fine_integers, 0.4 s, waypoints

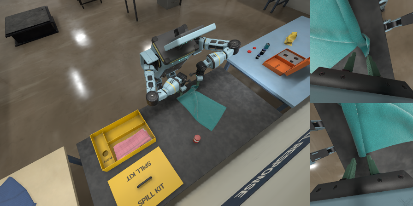R 328 -98 895, 4 0 -100, 100 -2 4, 33. L 328 116 898, 5 0 -100, -82 57 -4, 33. Base. Camera 902 -655 1973, -48 24 -85, 52 85 -6
32787,-9791,89539,22192,21845,441,3273,32831,11597,89825,-14295,27451,-388,3308,0,0,0

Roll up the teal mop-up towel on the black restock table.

34895,-8562,93437,21941,21696,893,3573,34965,10302,93649,-19826,23461,-869,3608,6,-5,3
